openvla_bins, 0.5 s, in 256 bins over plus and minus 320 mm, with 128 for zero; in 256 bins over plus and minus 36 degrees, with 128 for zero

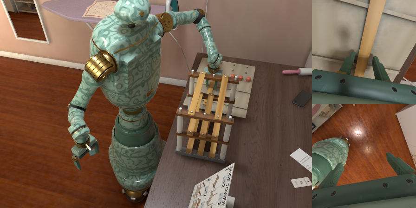R -326 263 1446, 3 72 70, -60 57 -56, 110. L 352 -119 1915, 3 72 70, -94 -22 26, 44. Base. Camera 1305, -3 -72 -70

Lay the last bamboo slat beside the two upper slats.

128 128 128 128 128 128 255 128 133 133 128 128 128 102 128 128 128
